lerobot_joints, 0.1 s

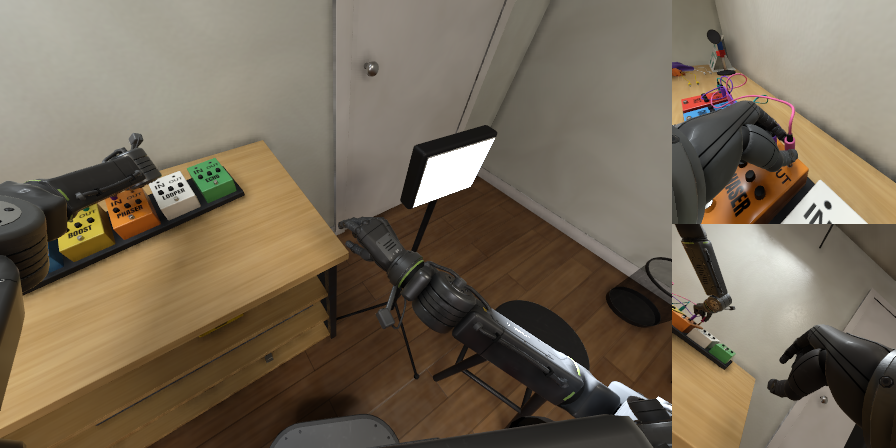R joints 2 43 -33 138 -16 -25 50, 441 -63 163, 68 46 -57, 47 32 82, 15, tips 13 20 104, 13 59 105, 5 36 62, -8 34 55, -18 33 50. L joints 87 33 -120 43 46 -60 152, 724 484 112, 65 21 -73, 18 -98 -12, 3, tips 13 -28 104, 14 -49 106, 5 -38 53, -8 -36 47, -18 -35 43. Torso joints 692. Base. Head -6 49. Camera 131 -8 559, 65 -7 -76, -11 -99 0
{"right_j1.pos": 1.8, "right_j2.pos": 42.9, "right_j3.pos": -33.4, "right_j4.pos": 137.8, "right_j5.pos": -16.4, "right_j6.pos": -25.2, "right_j7.pos": 50.4, "right_grip.pos": 19, "right_thumb_x.pos": 12.8, "right_thumb_y.pos": 19.6, "right_thumb_z.pos": 104.2, "right_index_x.pos": 12.9, "right_index_y.pos": 59.1, "right_index_z.pos": 105.2, "right_middle_x.pos": 5.4, "right_middle_y.pos": 36.2, "right_middle_z.pos": 62.0, "right_ring_x.pos": -8.2, "right_ring_y.pos": 33.6, "right_ring_z.pos": 55.4, "right_little_x.pos": -17.9, "right_little_y.pos": 32.8, "right_little_z.pos": 50.1, "left_j1.pos": 87.2, "left_j2.pos": 32.7, "left_j3.pos": -120.0, "left_j4.pos": 43.0, "left_j5.pos": 45.8, "left_j6.pos": -59.9, "left_j7.pos": 151.9, "left_grip.pos": 4, "left_thumb_x.pos": 13.3, "left_thumb_y.pos": -27.6, "left_thumb_z.pos": 103.9, "left_index_x.pos": 13.6, "left_index_y.pos": -49.0, "left_index_z.pos": 105.7, "left_middle_x.pos": 5.5, "left_middle_y.pos": -38.0, "left_middle_z.pos": 52.9, "left_ring_x.pos": -8.5, "left_ring_y.pos": -36.4, "left_ring_z.pos": 47.1, "left_little_x.pos": -18.3, "left_little_y.pos": -35.5, "left_little_z.pos": 42.9, "t1.pos": 691.7, "forward.pos": 0.0, "left.pos": 0.0, "turn_left.pos": 0.0, "pan.pos": -6.4, "tilt.pos": 49.0}

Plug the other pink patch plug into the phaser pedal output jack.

{"right_j1.pos": 1.8, "right_j2.pos": 42.9, "right_j3.pos": -33.4, "right_j4.pos": 137.8, "right_j5.pos": -16.4, "right_j6.pos": -25.2, "right_j7.pos": 50.4, "right_grip.pos": 19, "right_thumb_x.pos": 12.8, "right_thumb_y.pos": 19.6, "right_thumb_z.pos": 104.2, "right_index_x.pos": 12.8, "right_index_y.pos": 58.9, "right_index_z.pos": 105.1, "right_middle_x.pos": 5.4, "right_middle_y.pos": 35.7, "right_middle_z.pos": 61.9, "right_ring_x.pos": -8.2, "right_ring_y.pos": 33.3, "right_ring_z.pos": 55.6, "right_little_x.pos": -17.7, "right_little_y.pos": 32.8, "right_little_z.pos": 50.2, "left_j1.pos": 86.9, "left_j2.pos": 32.6, "left_j3.pos": -119.9, "left_j4.pos": 42.5, "left_j5.pos": 45.8, "left_j6.pos": -59.6, "left_j7.pos": 151.8, "left_grip.pos": 0, "left_thumb_x.pos": 13.4, "left_thumb_y.pos": -38.4, "left_thumb_z.pos": 100.4, "left_index_x.pos": 15.3, "left_index_y.pos": -37.5, "left_index_z.pos": 101.7, "left_middle_x.pos": 5.5, "left_middle_y.pos": -38.0, "left_middle_z.pos": 52.9, "left_ring_x.pos": -8.6, "left_ring_y.pos": -36.6, "left_ring_z.pos": 47.0, "left_little_x.pos": -18.0, "left_little_y.pos": -35.5, "left_little_z.pos": 43.0, "t1.pos": 691.7, "forward.pos": 0.0, "left.pos": 0.1, "turn_left.pos": 0.0, "pan.pos": -6.5, "tilt.pos": 48.9}
